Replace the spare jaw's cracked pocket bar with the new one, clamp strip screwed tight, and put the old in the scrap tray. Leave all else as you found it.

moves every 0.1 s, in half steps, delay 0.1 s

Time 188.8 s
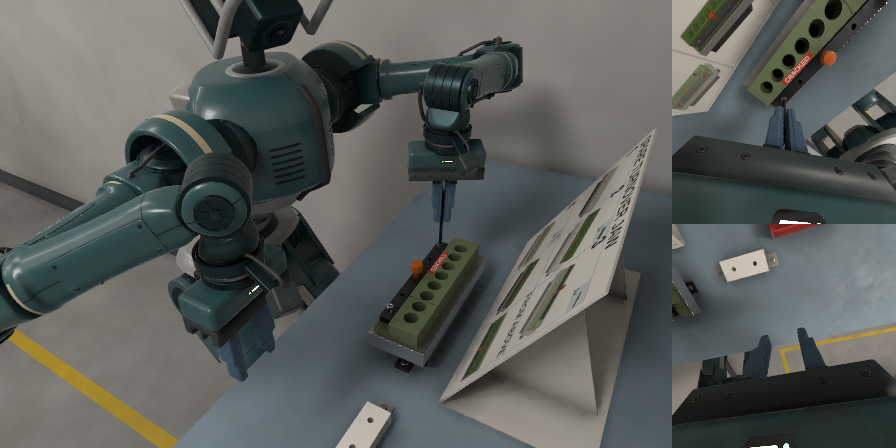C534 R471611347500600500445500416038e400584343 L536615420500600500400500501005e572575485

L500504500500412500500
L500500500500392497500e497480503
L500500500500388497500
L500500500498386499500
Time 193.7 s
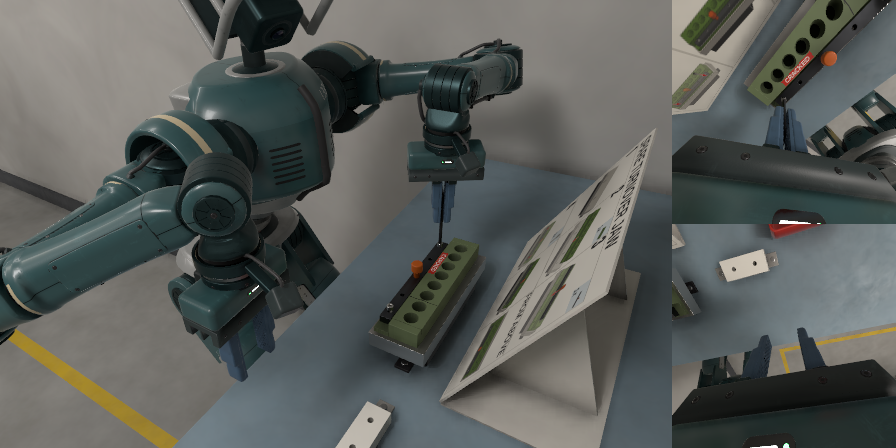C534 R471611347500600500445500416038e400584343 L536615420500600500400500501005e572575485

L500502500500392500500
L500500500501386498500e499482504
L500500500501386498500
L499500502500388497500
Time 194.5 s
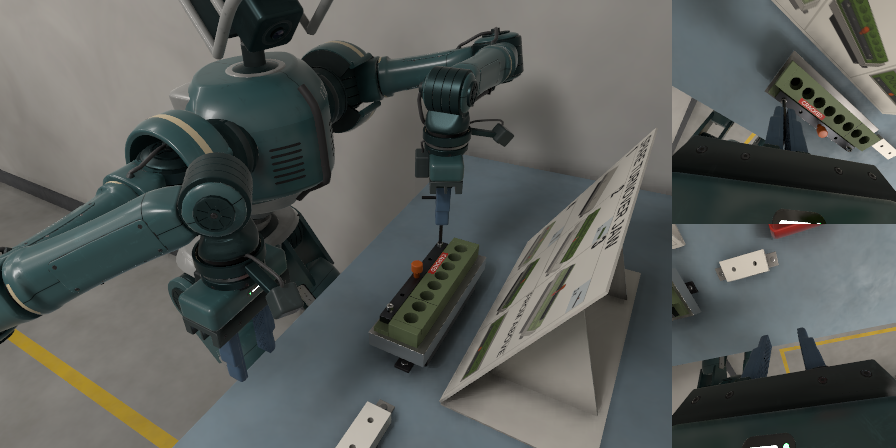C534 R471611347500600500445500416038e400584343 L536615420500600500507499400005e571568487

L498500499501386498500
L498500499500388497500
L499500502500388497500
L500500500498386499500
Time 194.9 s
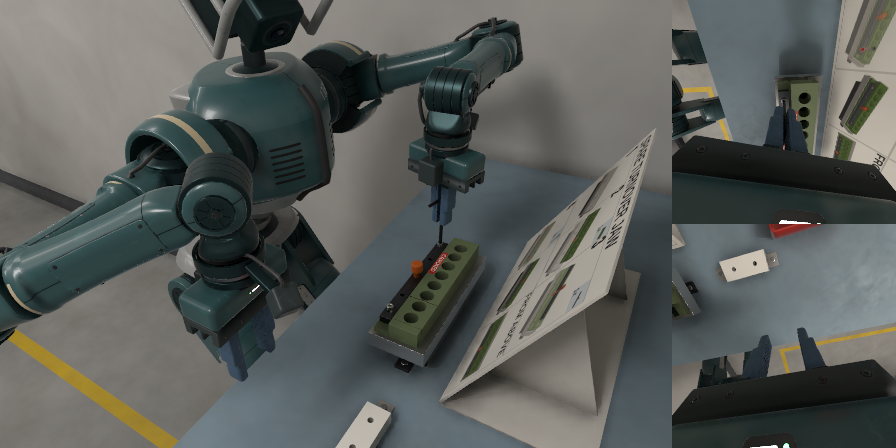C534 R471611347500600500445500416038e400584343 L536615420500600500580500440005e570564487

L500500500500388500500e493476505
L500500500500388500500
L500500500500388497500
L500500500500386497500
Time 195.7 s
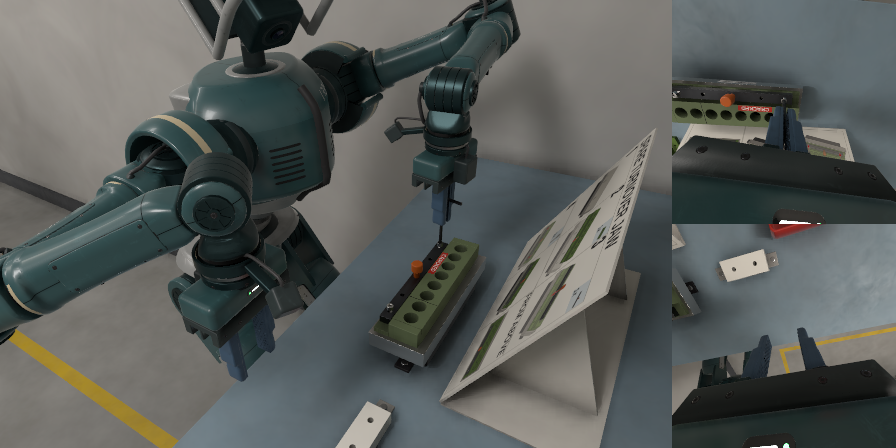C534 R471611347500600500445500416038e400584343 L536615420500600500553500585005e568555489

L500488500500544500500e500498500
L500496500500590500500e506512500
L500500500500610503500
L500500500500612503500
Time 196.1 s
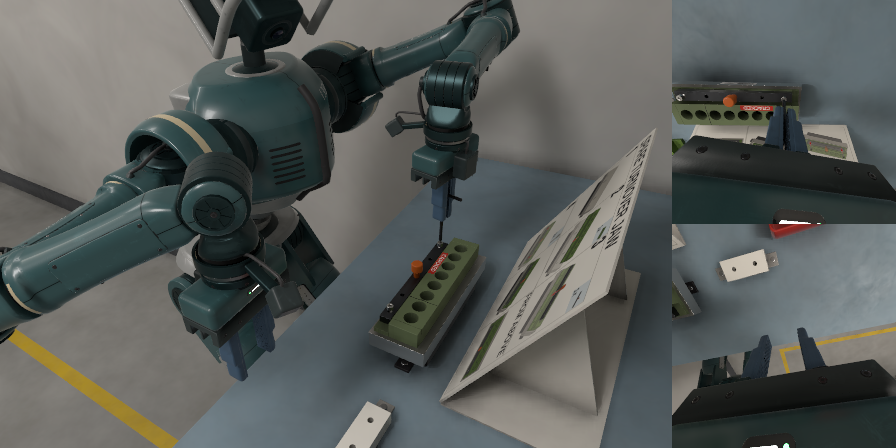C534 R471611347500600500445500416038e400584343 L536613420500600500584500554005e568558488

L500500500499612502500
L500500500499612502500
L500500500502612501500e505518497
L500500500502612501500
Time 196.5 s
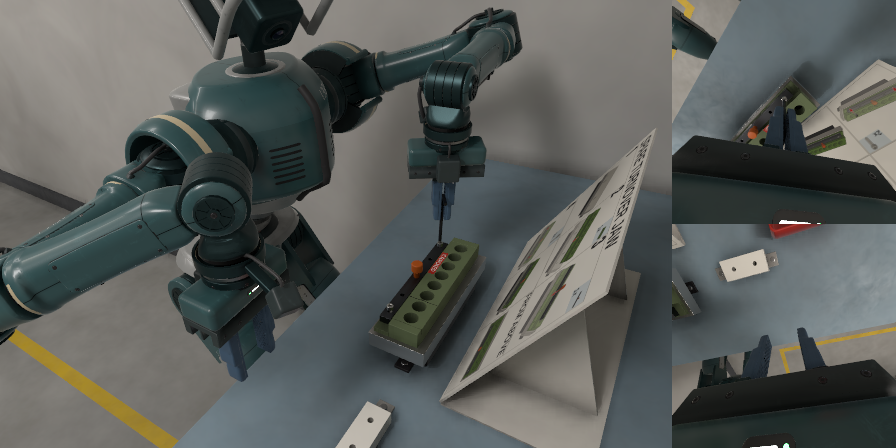C534 R471611347500600500445500416038e400584343 L536613420500600500596500473005e570563487

L498500499500614503500
L500502500500612503500
L500500500499612502500e503514497
L500500500499614502500
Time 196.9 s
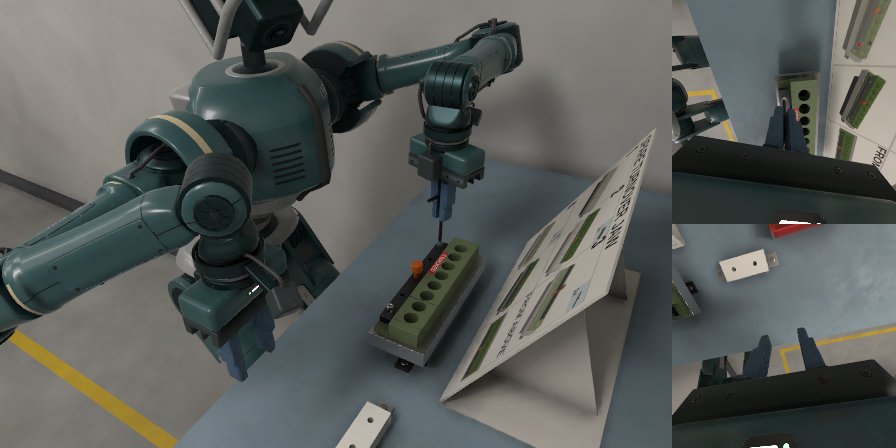C534 R471611347500600500445500416038e400584343 L536613420500600500544500410005e571567487

L500500500500614503500
L500500500502612501500
L500500500502612501500
L500500500500612503500
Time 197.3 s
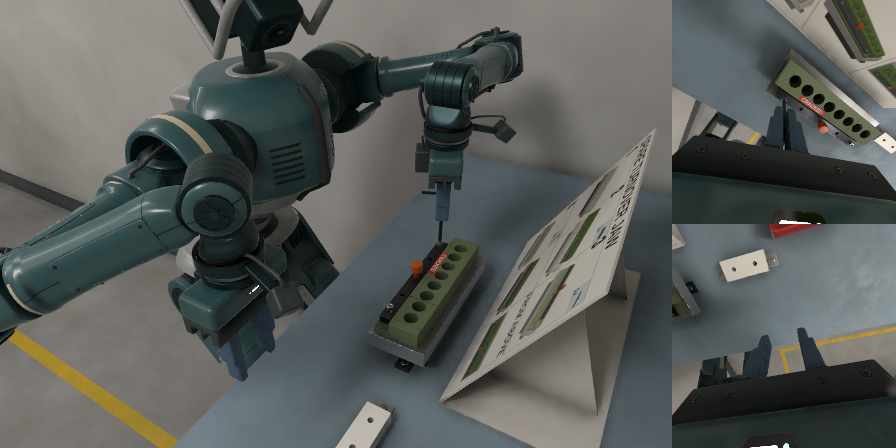C534 R471611347500600500445500416038e400584343 L536613420500600500461500408005e572571485

L500500500500612503500e501510498
L500500500499614502500e497488500
L498500499499614502500e497486500
L500500500502606501500
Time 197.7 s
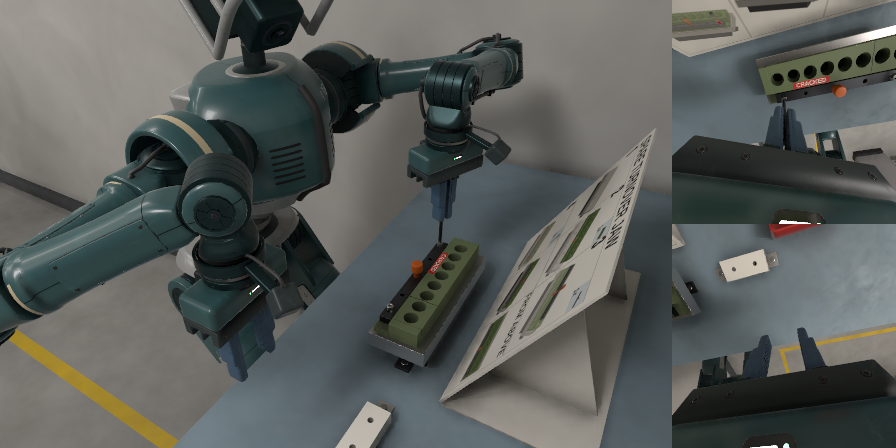C534 R471611347500600500445500416038e400584343 L536613420500600500405500469005e572571486

L500500500500564500500
L500500500500522500500
hold
hold
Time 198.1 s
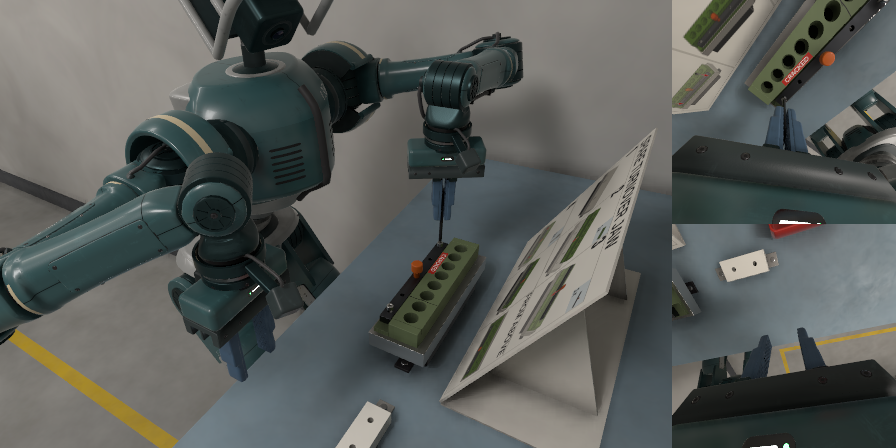C534 R471611347500600500445500416038e400584343 L536613420500600500400500508005e572572485

L500508500
L500514500500492500500
L500510500500454500500
L500504500498412499500
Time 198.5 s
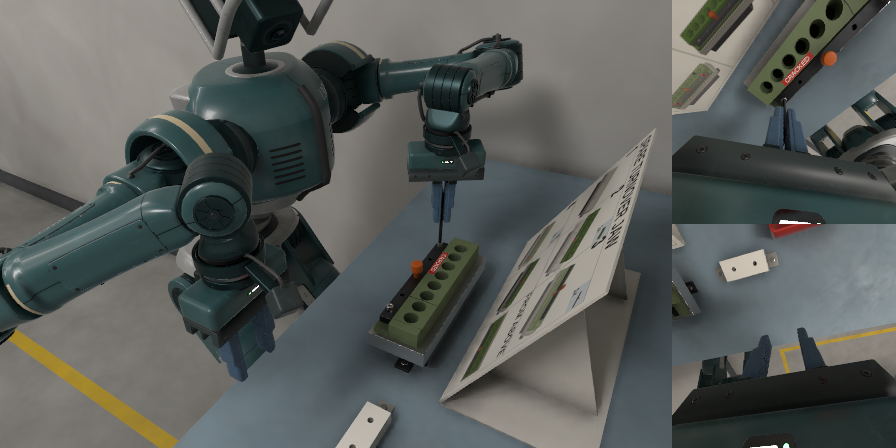C534 R471611347500600500445500416038e400584343 L536615420500600500400500501005e572573485

L500502500498392499500
L500502500500386500500e498480506
L500502500501386498500
L499500502501388498500
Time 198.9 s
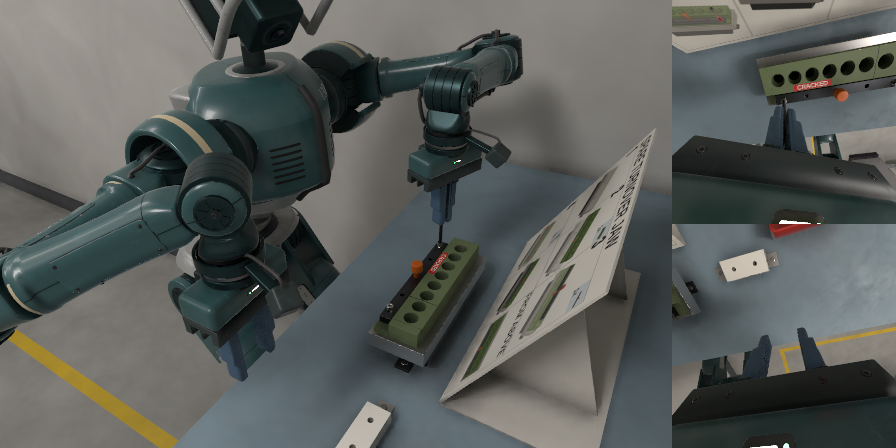C534 R471611347500600500445500416038e400584343 L537615420500600500430500428005e571569486

L499500502500388497500
L499500502498386499500
L500500500500386500500e496480505
L500500500500388500500
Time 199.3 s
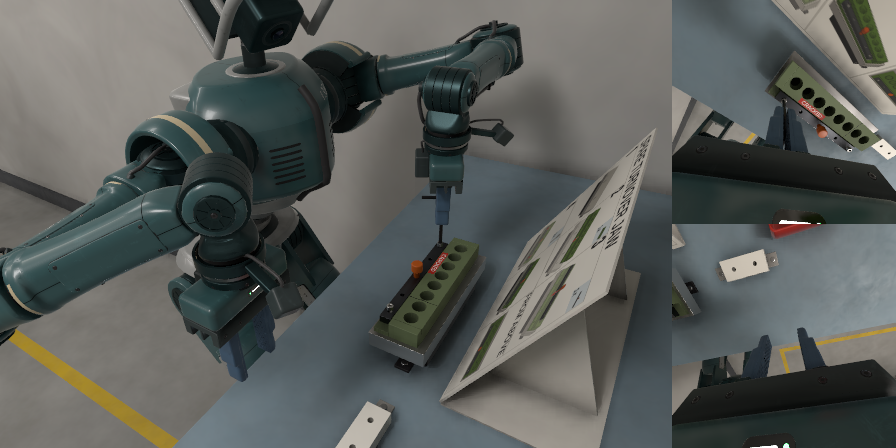C534 R471611347500600500445500416038e400584343 L537615420500600500518500402005e571565487

L500500500501388498500
L499500502500388497500
L499500502500386497500e492474504
L500500500501386498500
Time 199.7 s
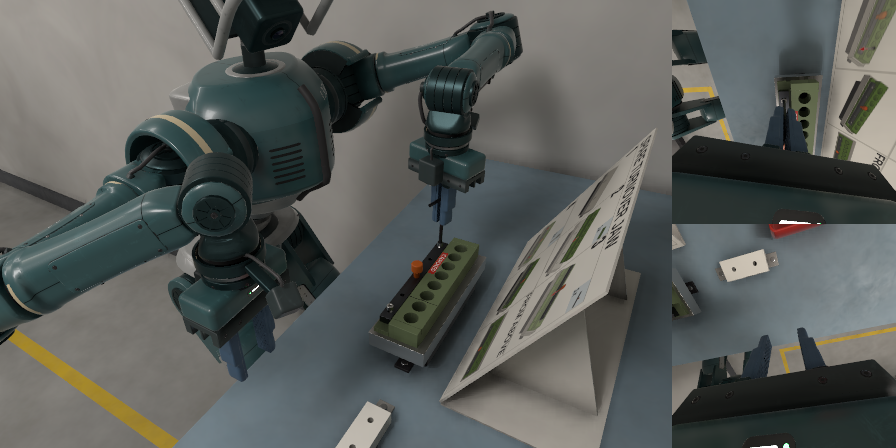C534 R471611347500600500445500416038e400584343 L536615420500600500579499439005e569560488

L500500500501386498500
L500500500500388497500
L500500500500388497500e489470504
L500500500500388497500
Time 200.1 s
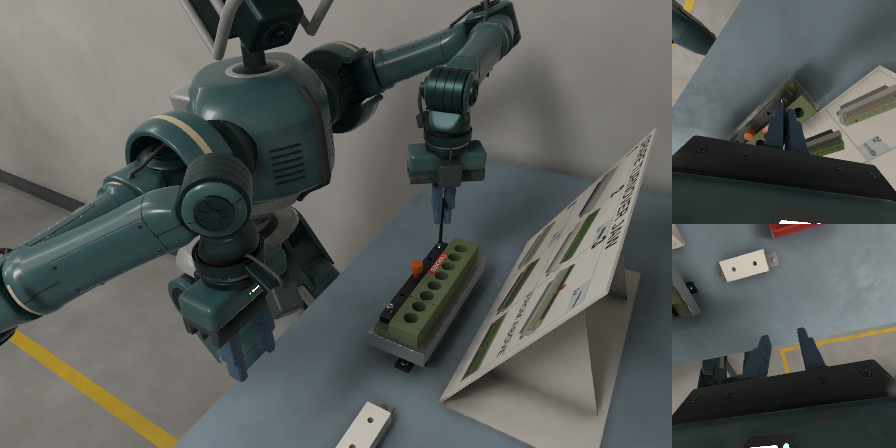C534 R471611347500600500445500416038e400584343 L536615420500600500598500520005e567555489

L500500500501386498500
L500498500501394498500
L500492500501434498500
L500486500498484499500
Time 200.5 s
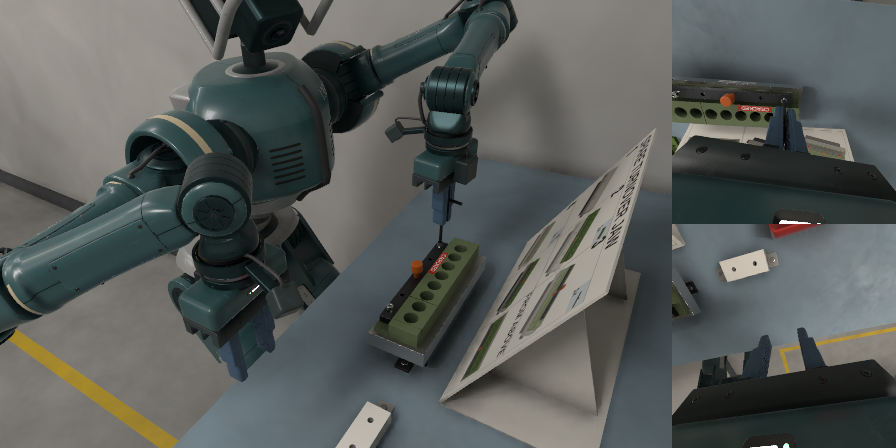C534 R471611347500600500445500416038e400584343 L536615420500600500556500583005e565550489

L500488500500544500500
L500496500500590503500
L500500500500610503500e511522499
L500500500499612502500
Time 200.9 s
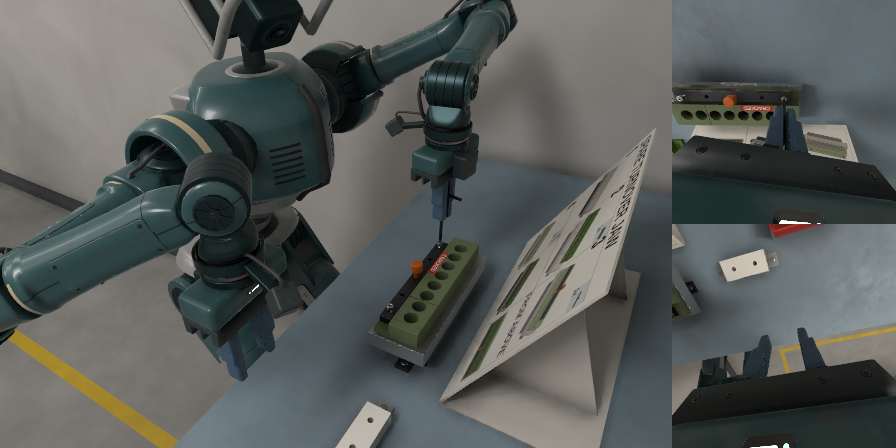C534 R471611347500600500445500416038e400584343 L536613420499600500584500554005e567553489

L500500500499612502500
L500502500500612503500
L500500500500612503500
L500500500499614502500e505520497
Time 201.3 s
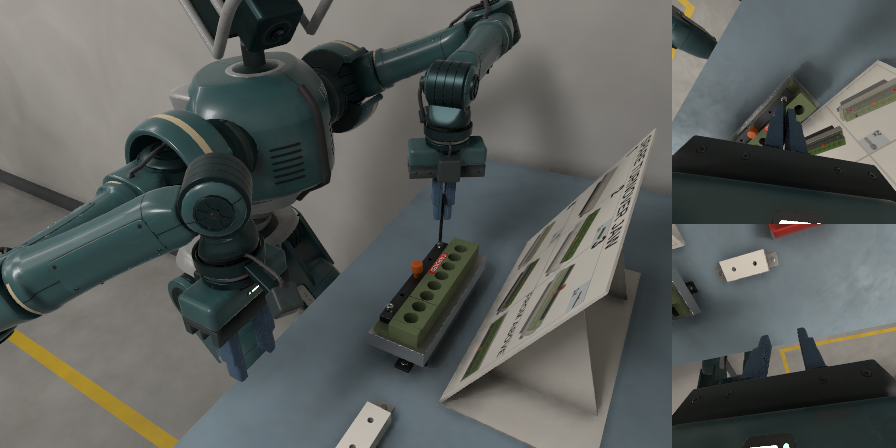C534 R471611347500600500445500416038e400584343 L536613420499600500596501473005e569560488

L500500500499612502500
L500500500502612501500
L500500500502614501500
L500500500500614503500
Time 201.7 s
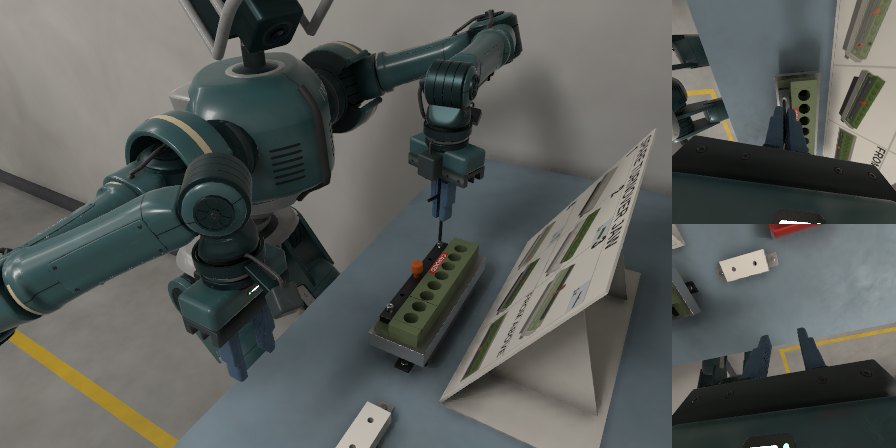C534 R471611347500600500445500416038e400584343 L536613420500600500544500410005e570564487

L500500500499612502500e504516498
L500500500499614502500
L500500500500614503500
L500500500502612501500
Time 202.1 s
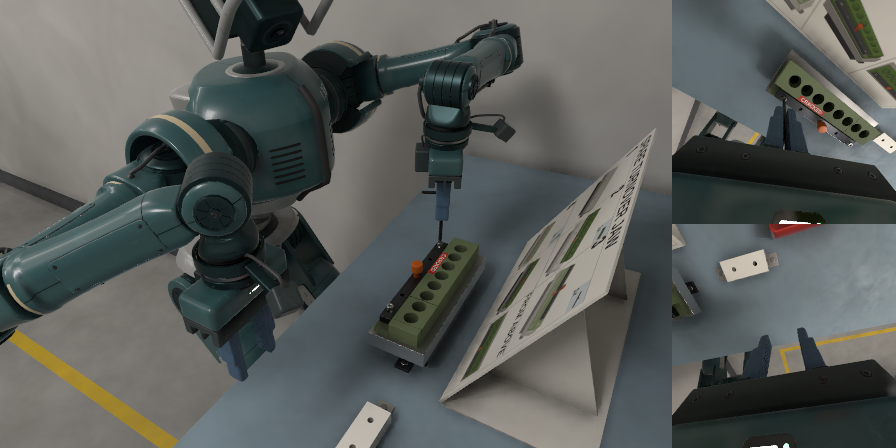C534 R471611347500600500445500416038e400584343 L536613420500600500461500408005e571569486

L500500500502612501500
L498500499500614503500e501512496
L500500500500614503500
L500500500499606502500
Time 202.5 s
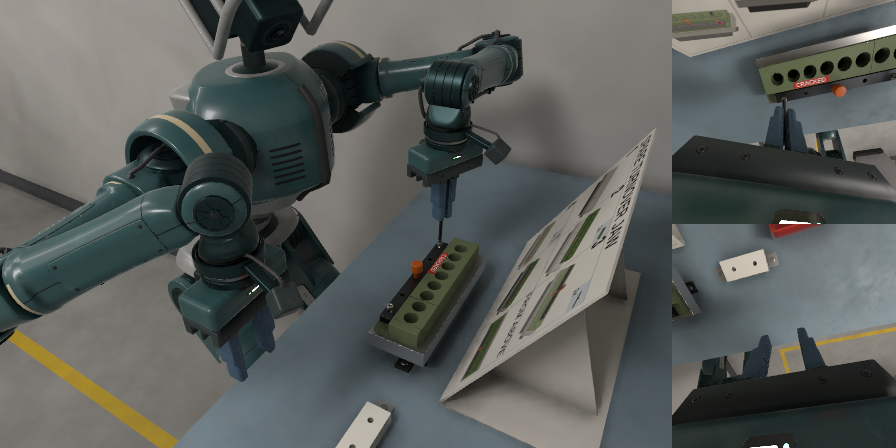C534 R471611347500600500445500416038e400584343 L536613420500600500405500468005e572572485

L500500500500566500500
L500500500
hold
hold
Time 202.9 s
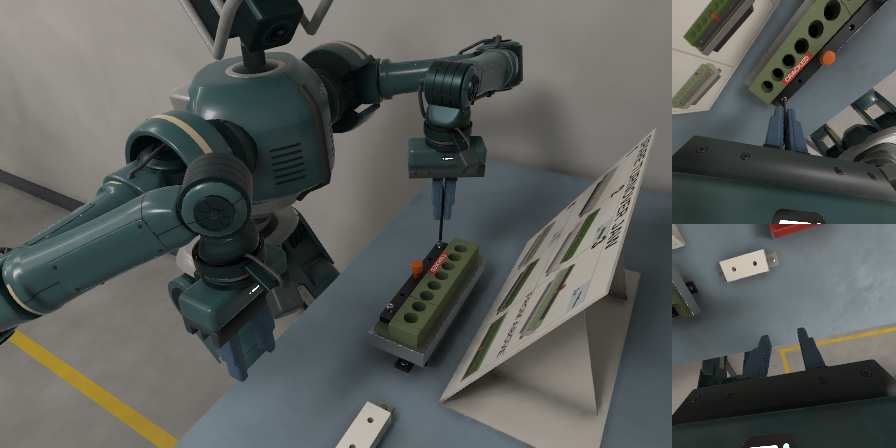C534 R471611347500600500445500416038e400584343 L536613420500600500400500507005e572573485

L500508500
L500514500500492500500
L500510500500454500500
L500504500498412499500
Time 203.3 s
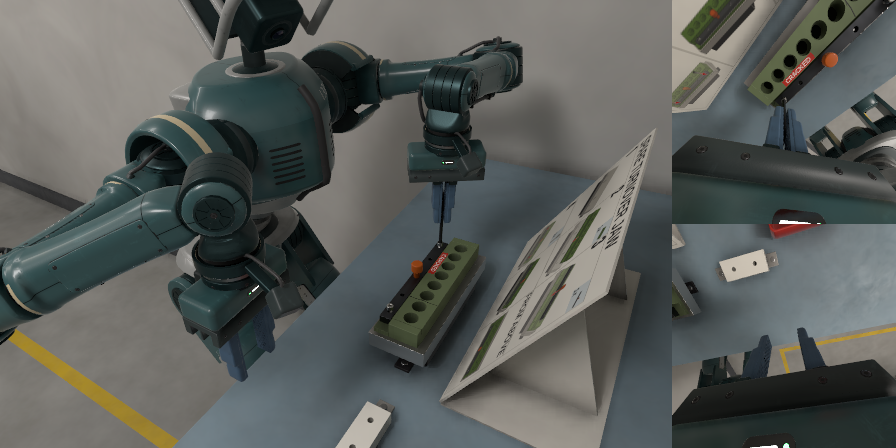C534 R471611347500600500445500416038e400584343 L536615420500600500401500484005e572574485

L500502500498390499500e499482507
L500502500501388498500
L500500500501388498500
L500500500500388497500
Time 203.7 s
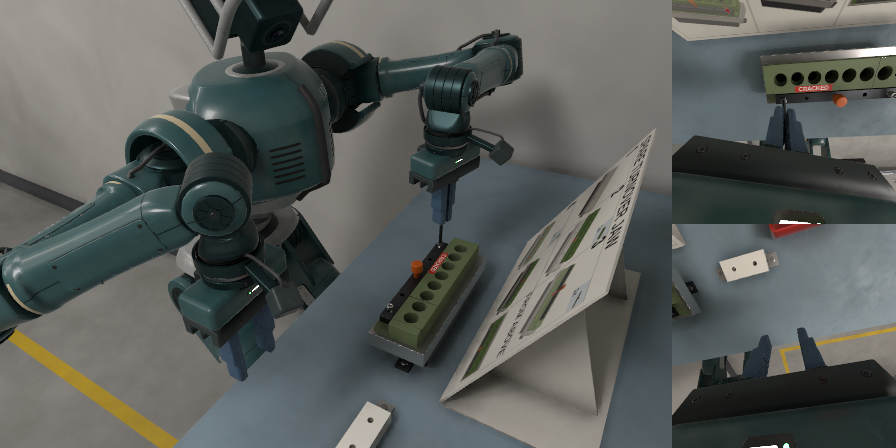C534 R471611347500600500445500416038e400584343 L536615420500600500438500422005e571570486

L499500502498386499500
L500500500498386499500e498482506
L500500500500388500500
L500500500501388498500
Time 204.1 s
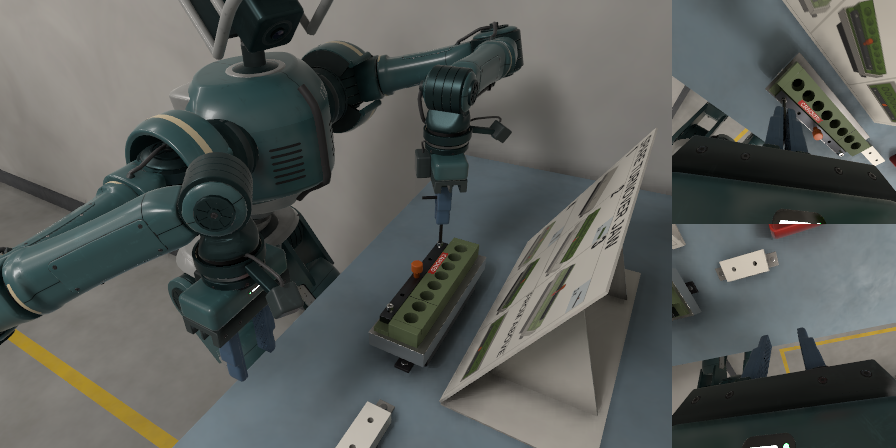C534 R471611347500600500445500416038e400584343 L537615420500600500518500402005e571567487

L500500500500386497500e495476503
L499500502500386497500
L500500500498386499500
L500500500500388500500
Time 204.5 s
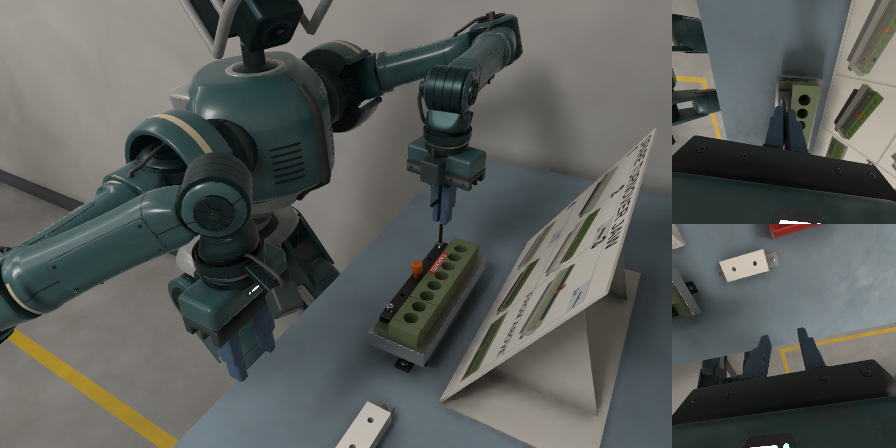C534 R471611347500600500445500416038e400584343 L536615420500600500586500449005e570562488

L500500500501388498500e492474504
L500500500500388497500
L500500500500388497500
L500500500500388497500
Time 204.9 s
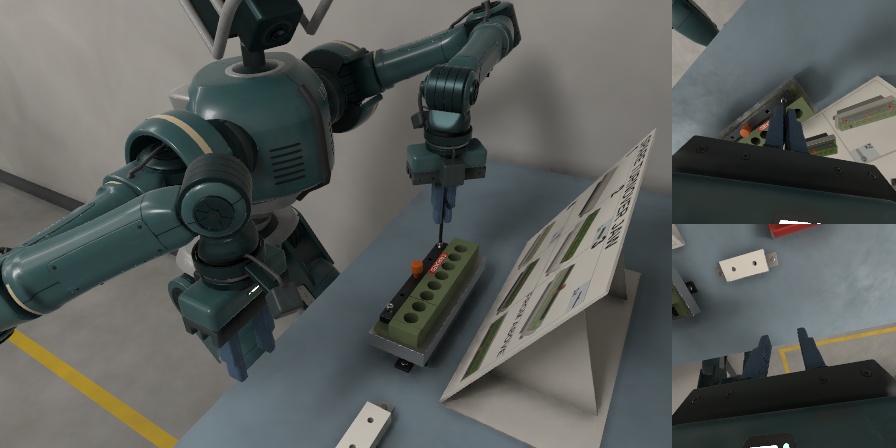C534 R471611347500600500445500416038e400584343 L536615420500600500595500530005e568557489

L500500500501386498500e486468501
L500500500501394498500
L500492500501434498500
L500486500501484498500
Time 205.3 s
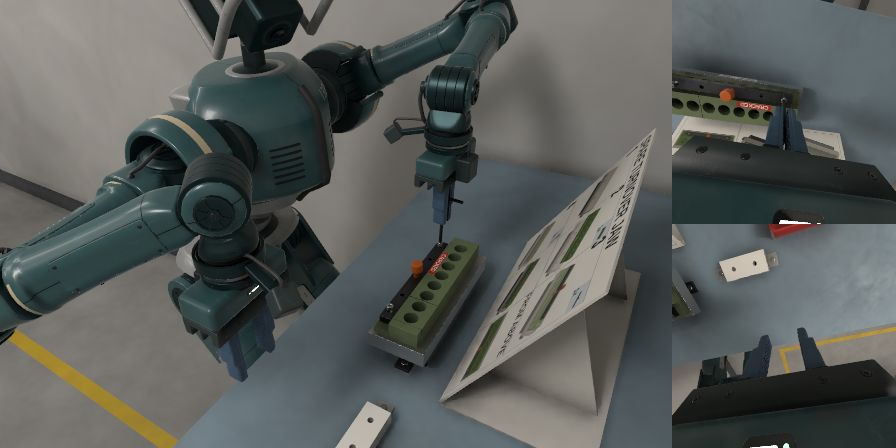C534 R471611347500600500445500416038e400584343 L536614420500600500552500585005e566551489

L500488500500544500500
L500496500499590502500
L500500500500610503500
L500500500500612503500
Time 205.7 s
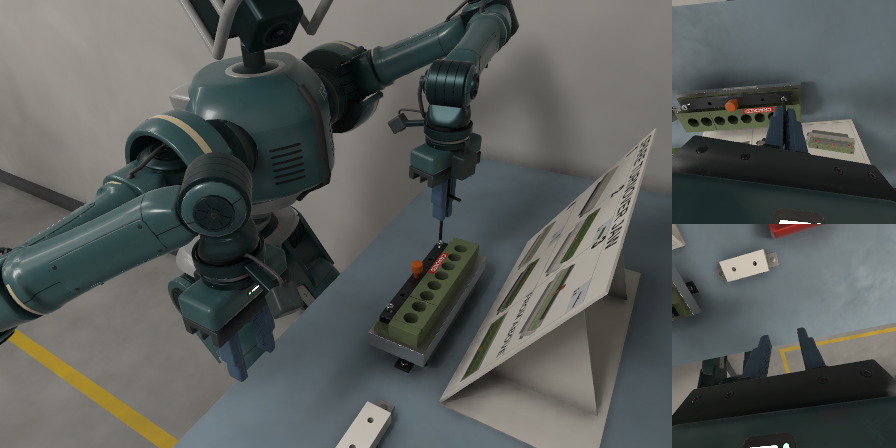C534 R471611347500600500445500416038e400584343 L536613420500600500589500545005e568555489

L500500500499612502500
L500500500499612502500e507520498
L500500500499612502500
L500500500500614503500
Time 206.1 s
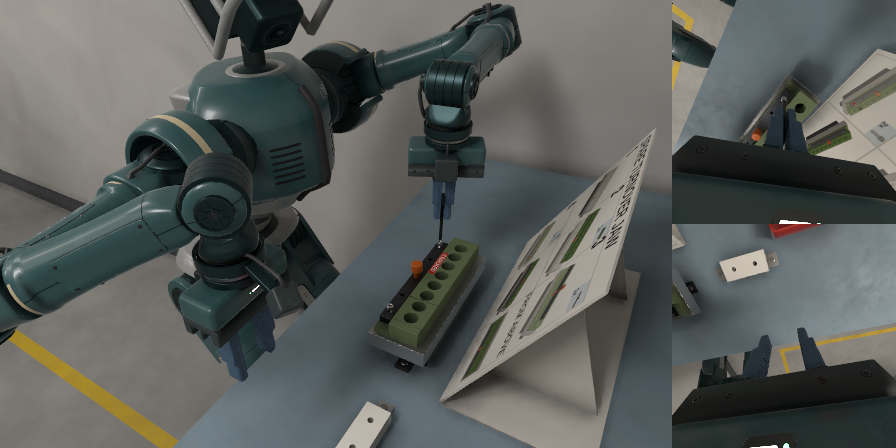C534 R471611347500600500445500416038e400584343 L536613420500600500588500453005e569560488

L500502500502612501500
L500500500500612500500
L500500500500612503500e504518495
L500500500500614503500
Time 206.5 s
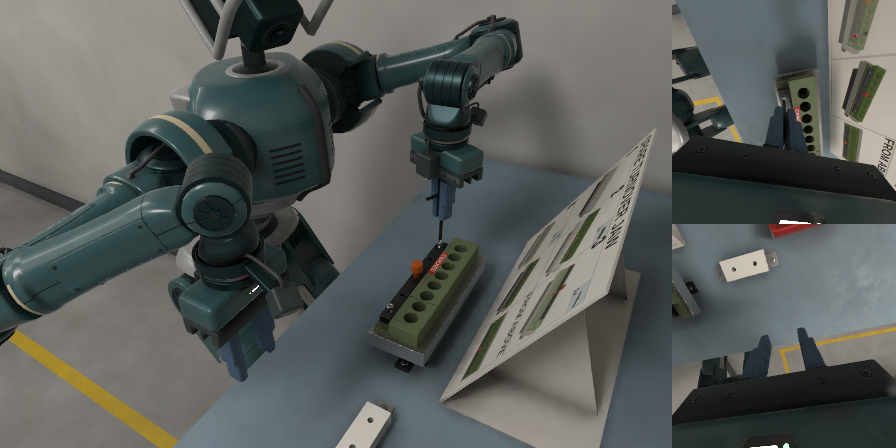C534 R471611347500600500445500416038e400584343 L536613420500600500534500406005e571565487

L500500500500614503500
L500500500500612503500
L500500500499612502500e501512496
L498500499500614500500
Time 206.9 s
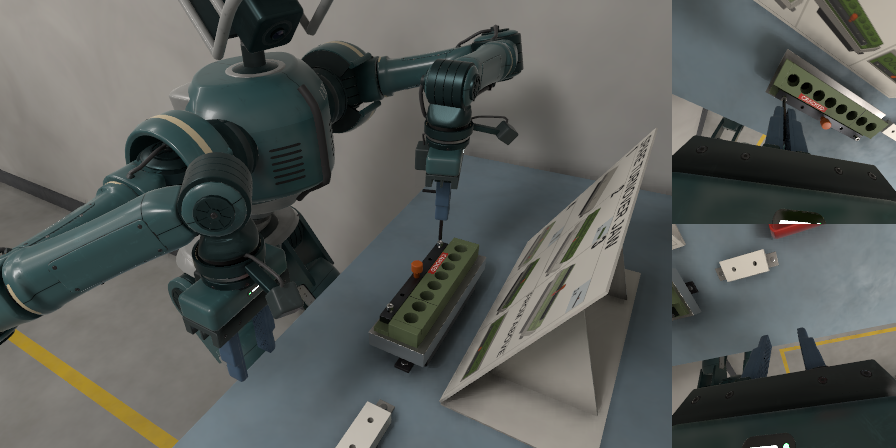C534 R471611347500600500445500416038e400584343 L536613420500600500443500418005e571569486

L500500500500614500500
L500500500500614503500
L500500500500612503500
L500500500502606501500
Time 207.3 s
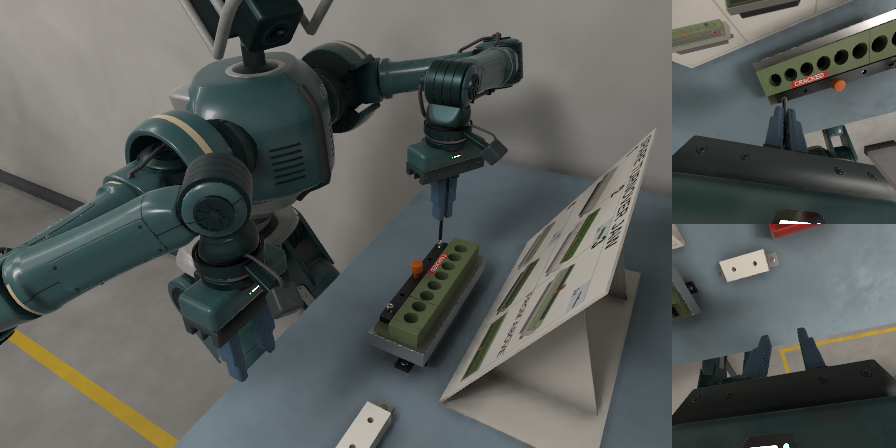C534 R471611347500600500445500416038e400584343 L536613420500600500402499478005e572573485

L500500500500566500500
L500500500500524500500
L500500500
hold
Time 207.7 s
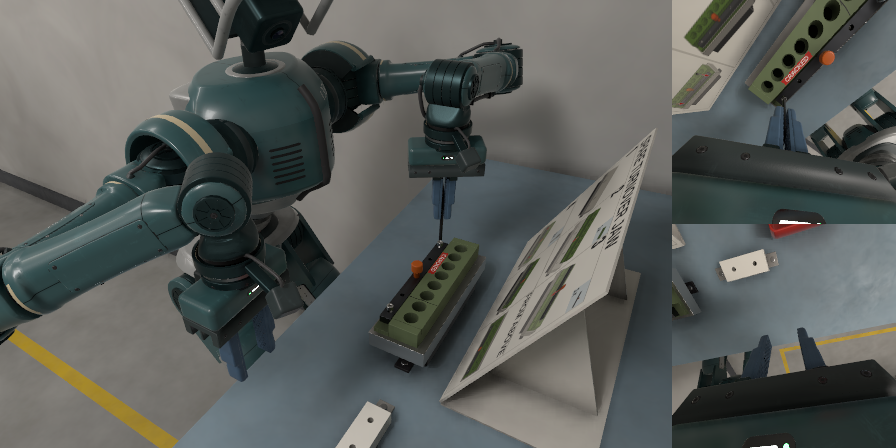C534 R471611347500600500445500416038e400584343 L536613420500600500400500508005e572575484

L500502500
L500508500
L500514500500492500500
L500510500500452500500e500492506
L500504500498410499500
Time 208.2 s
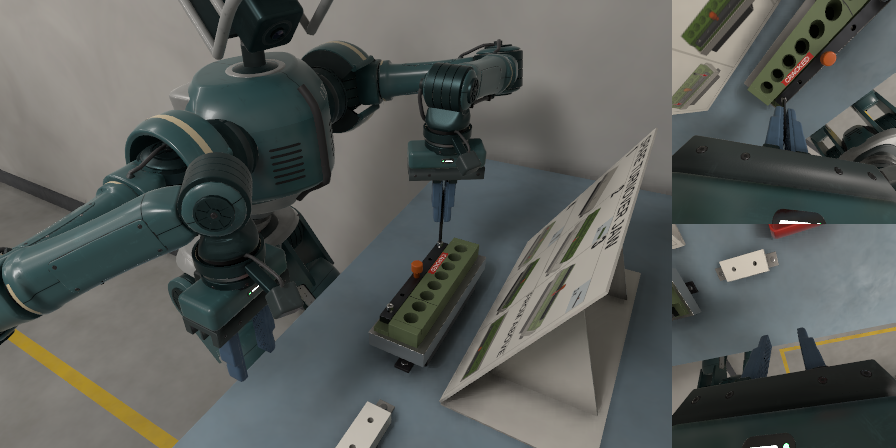C534 R471611347500600500445500416038e400584343 L536615420500600500400500500005e572575485

L500500500500392497500
L500500500501388498500
L500500500500388500500
L500500500498388499500
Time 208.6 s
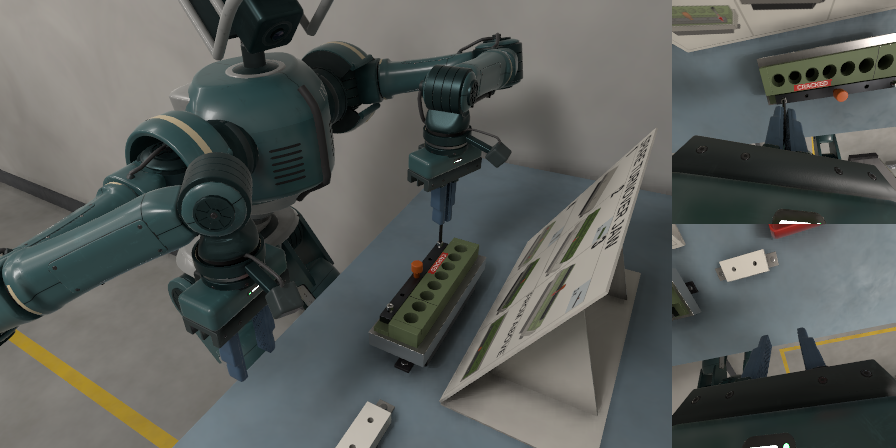C534 R471611347500600500445500416038e400584343 L537615420500600500438500421005e572572486

L500500500500388497500e497482503
L498500499500386497500
L500500500500386497500
L500500500498388499500e496476507
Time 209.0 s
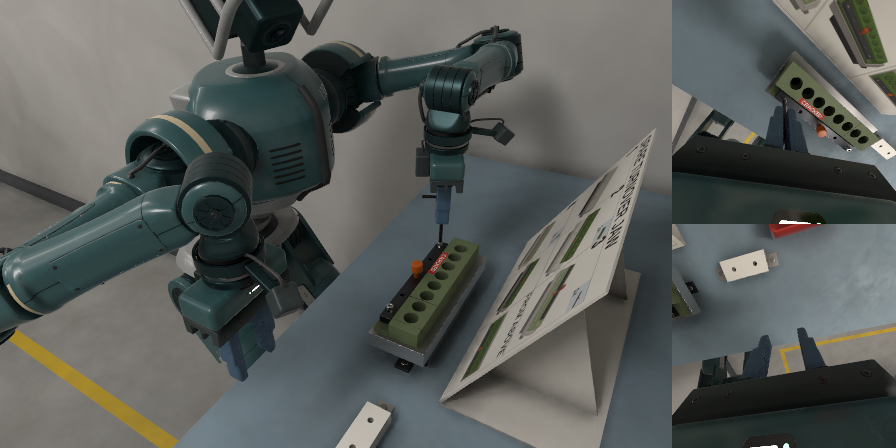C534 R471611347500600500445500416038e400584343 L536615420501600500518500402005e571568486

L500500500498388499500
L500500500498388499500
L498500499501388498500
L498500499501388498500
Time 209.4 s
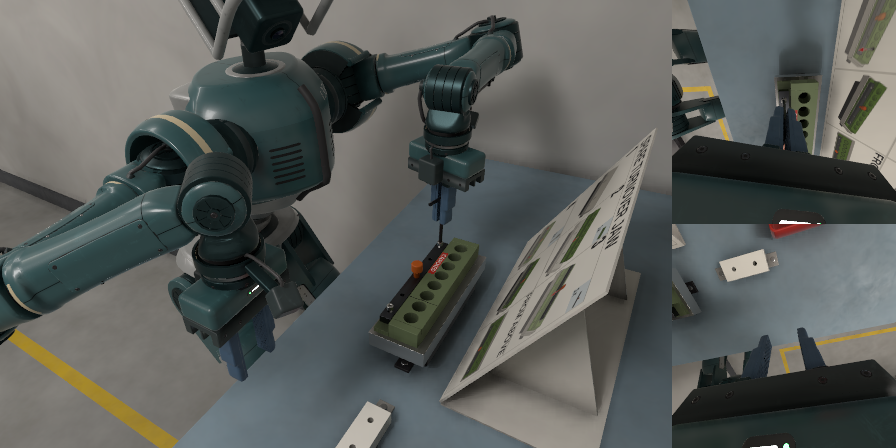C534 R471611347500600500445500416038e400584343 L536615420500600500585500448005e570563487

L500500500500386497500
L500500500498386499500e494474508
L500500500498388499500
L500500500500388497500
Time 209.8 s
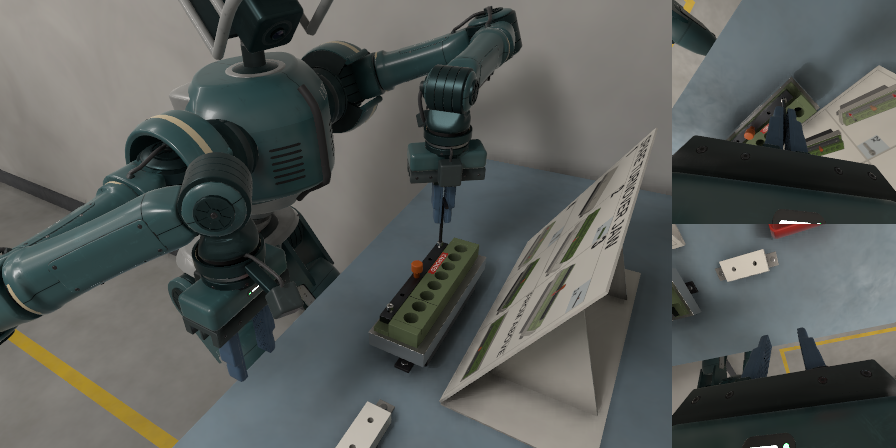C534 R471611347500600500445500416038e400584343 L536615420499600500598500520005e569558488

L500500500500386497500
L500500500500394497500
L500492500501434498500
L500486500500484500500
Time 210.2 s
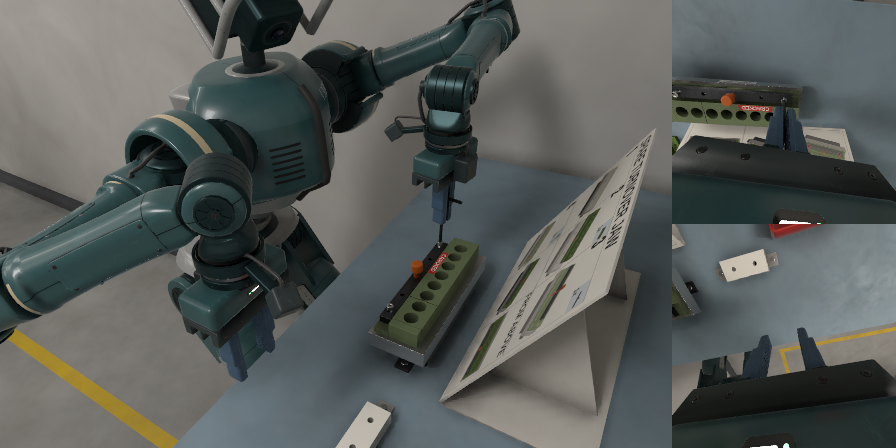C534 R471611347500600500445500416038e400584343 L536614420500600500556500583005e567554489

L500488500500544500500
L500496500500590500500
L501500498500610503500e507520495
L500500500500612503500
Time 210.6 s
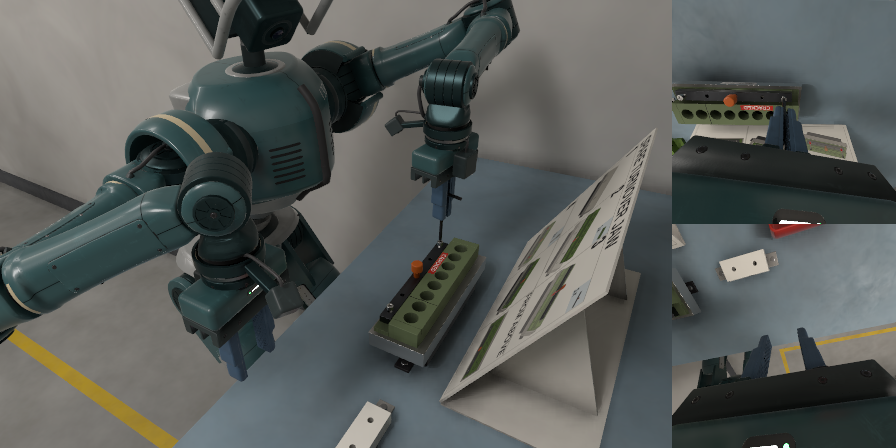C534 R471611347500600500445500416038e400584343 L536613420500600500584500554005e568557488

L500500500500612503500
L500500500499614502500
L500500500499612502500
L500500500502612501500
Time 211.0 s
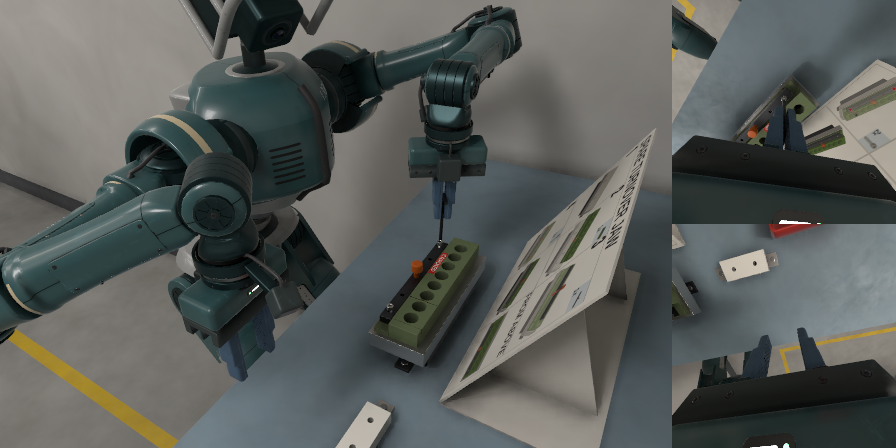C534 R471611347500600500445500416038e400584343 L536612420500600500596500473005e570562488

L500500500502614501500e504516495
L500500500500612503500
L500500500500612503500
L500500500499612502500
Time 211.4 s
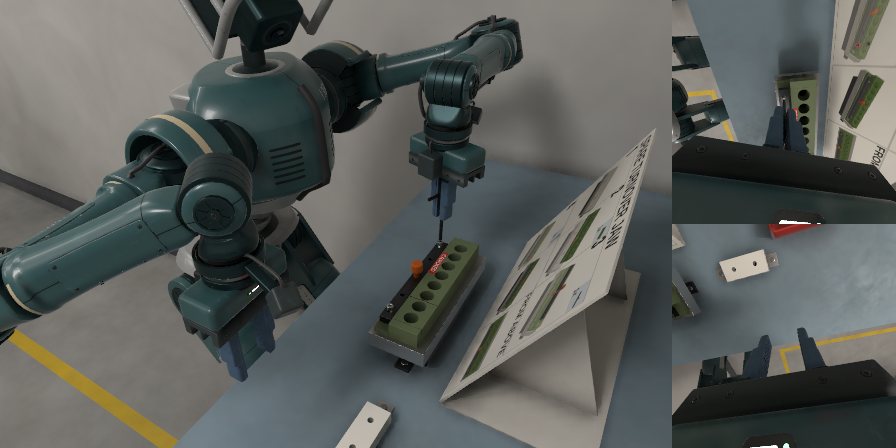C534 R471611347500600500445500416038e400584343 L536612420500600500544500410005e571567486

L498500499499614502500
L500502500502614501500
L500500500502612501500e501512496
L500500500500612503500
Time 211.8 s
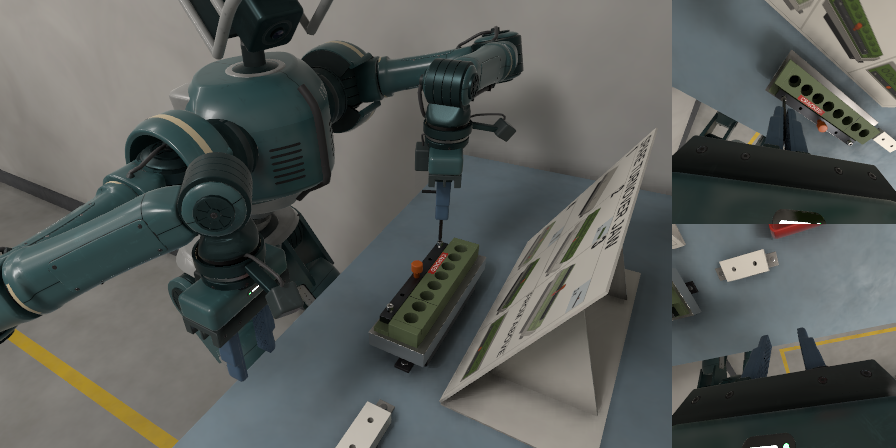C534 R471611347500600500445500416038e400584343 L536613420500600500452500412005e571571485

L500500500500614503500
L500500500500614503500e500494503
L500500500499612502500e497484503
L500500500499604502500
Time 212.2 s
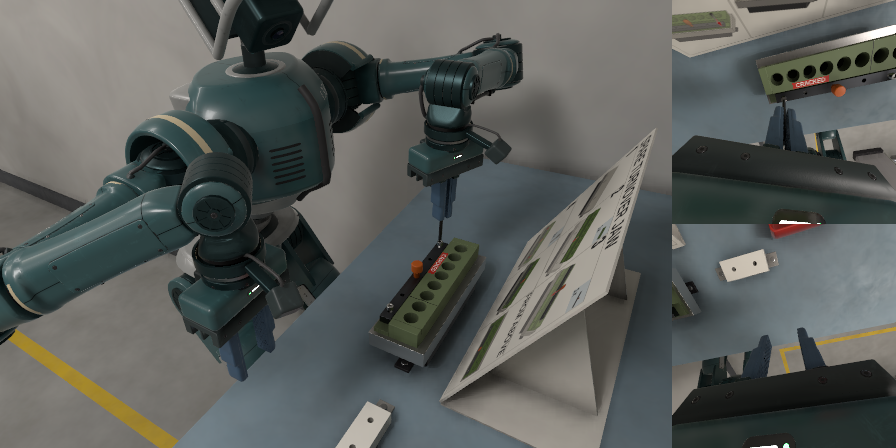C534 R471611347500600500445500416038e400584343 L536613420500600500405500468005e572571486

L500500500500566500500
L500500500500524500500
hold
L500500500500500500500
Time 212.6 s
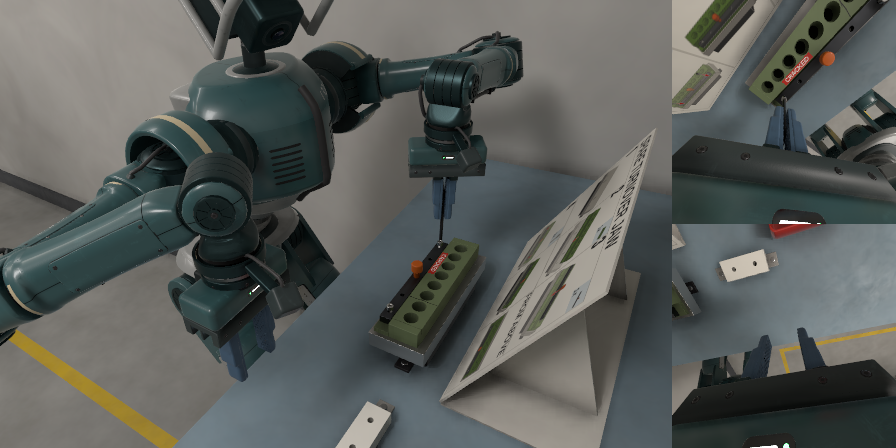C534 R471611347500600500445500416038e400584343 L536613420500600500400500507005e572572485

hold
L500506500
L500514500500492500500
L500512500500452500500
L500504500501410498500
